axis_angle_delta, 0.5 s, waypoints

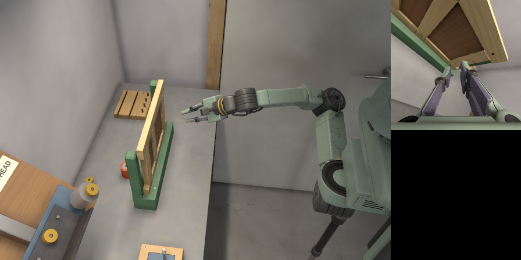R 745 -198 233, 80 -14 -58, 41 -57 71, 20. Base. Camera 534 673 1059, 15 -69 -71, -97 -22 1

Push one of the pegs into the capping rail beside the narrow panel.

position: 0.1 -0.7 -0.9; rotation: 0.58 0.67 -0.46 4.8
base: 0.0 0.0 0.0
